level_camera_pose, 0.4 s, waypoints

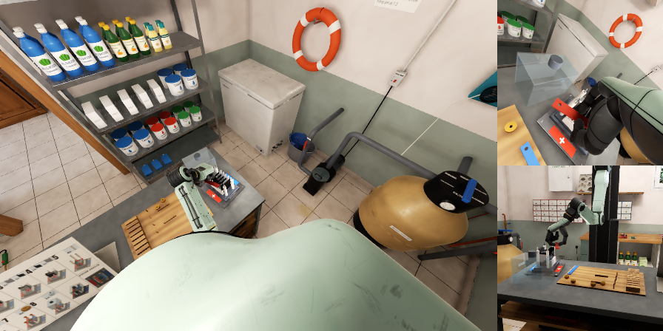R -234 783 455, -1 100 0, 43 0 90, 6, tips 22 37 129, 24 70 131, 8 54 76, -13 52 68. Base. Camera 940, 0 82 58, 100 0 0
R441696364499600500543500590006t500500500i500500500m500500500r500500500 B500500500

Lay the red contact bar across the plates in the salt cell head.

R453692369500600500563500578000t501508497i501492496m500500501
